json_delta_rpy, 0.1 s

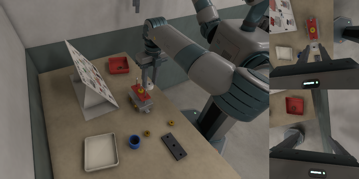R 522 -501 346, 0 0 -100, 0 -100 0, 128. L 551 131 211, -1 1 -100, -94 -34 0, 42. Base. Camera 705 638 694, -12 -70 -71, -99 15 2

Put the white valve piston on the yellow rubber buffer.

{"left": {"position": {"x": 5.5, "y": -14.0, "z": -12.9}, "grip": 0.28}}
